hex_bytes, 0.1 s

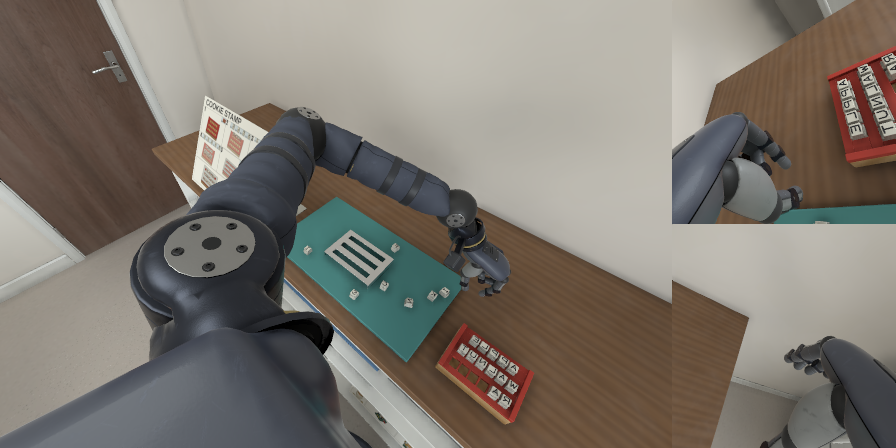R 476 181 -23, 0 100 0, 86 0 52, 96, tips 15 -12 123, 21 106 124, 4 106 125, -13 107 122, -28 104 102. L 310 557 318, -1 100 0, -92 -1 40, 10, tips 15 -29 125, 15 -64 126, 6 -43 74, -10 -40 66, -22 -39 60. Base. Head 59 47. Camera 651, 0 73 68, 100 0 0

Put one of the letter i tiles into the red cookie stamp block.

8008008008008008000008008008008008008008008008008008008008008008007D588D8538017FD943E51800800800800800800800800800800800800800800800800800800800800
